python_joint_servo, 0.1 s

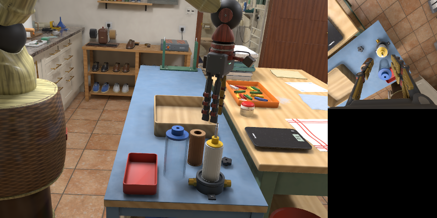R joints 30 31 22 68 0 58 -162, 638 -354 266, 1 0 -100, -74 -67 0, 58. Torso joints 302. Base. Camera 241 -1096 597, 28 88 -37, 96 -28 5
arm.servo_j([0.528, 0.537, 0.392, 1.185, 0.000, 1.015, -2.831])
arm.gripper.move(0.058)
torso.move(0.302)
base.move(0.000, 0.000, 0.000)

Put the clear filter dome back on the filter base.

arm.servo_j([0.514, 0.438, 0.435, 1.294, 0.000, 0.965, -2.817])
